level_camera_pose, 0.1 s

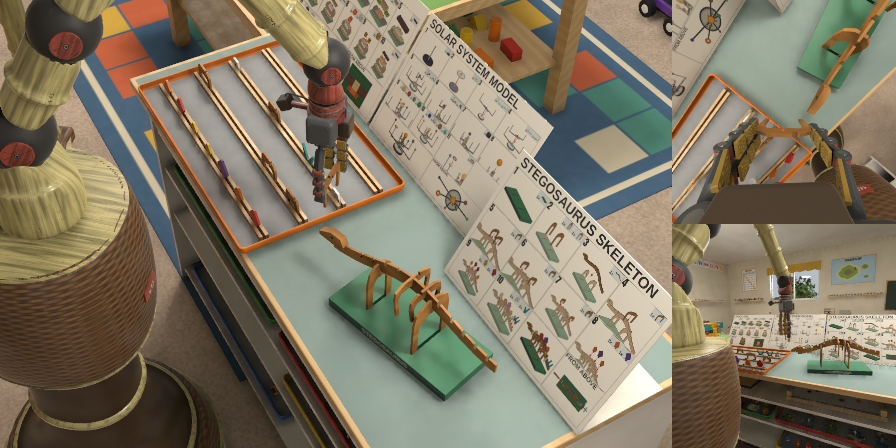R -27 1281 1289, -1 100 1, -31 0 -95, 78. Camera 1466, -1 74 67, 100 1 0
R493820572499600501469500405078

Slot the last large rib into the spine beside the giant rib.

R501818560499600500460499408068
